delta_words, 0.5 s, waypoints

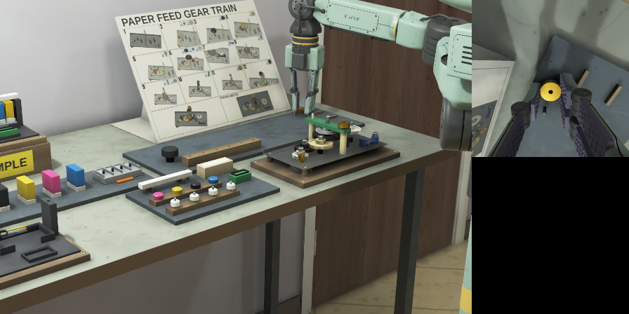R 170 537 1878, 0 100 -1, 90 0 -44, 23. Base. Camera 570, 0 34 94, 100 -1 0

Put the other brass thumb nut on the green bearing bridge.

R up 45 near 35 ccw 6 close 23
